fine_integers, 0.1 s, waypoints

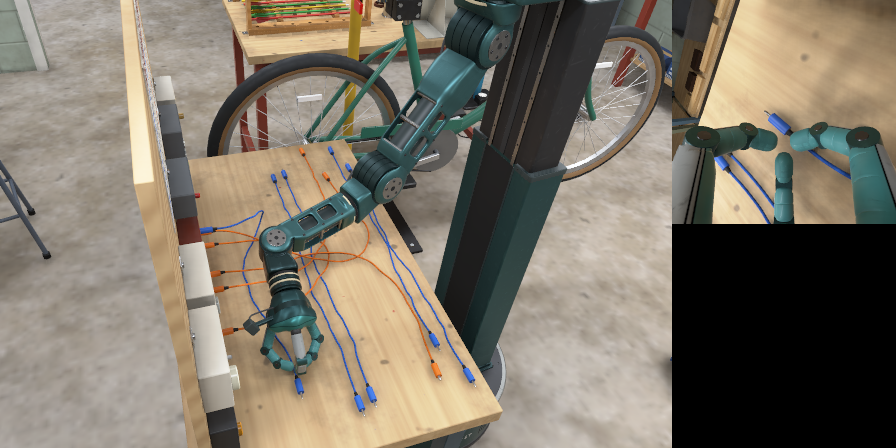R 576 291 26, 7 54 -84, -11 -83 -54, 16, tips 0 -16 136, 14 8 136, -14 8 137. Base. Camera 796 858 938, -33 -67 -66, -91 41 5
57579,29074,2555,-25638,1691,-452,1615,0,-1641,13640,1384,799,13646,-1449,837,13672,0,0,0

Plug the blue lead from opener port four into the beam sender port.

57926,29909,1344,-25633,1500,-414,1673,0,-1676,13636,1335,809,13664,-1477,807,13666,-14,0,0
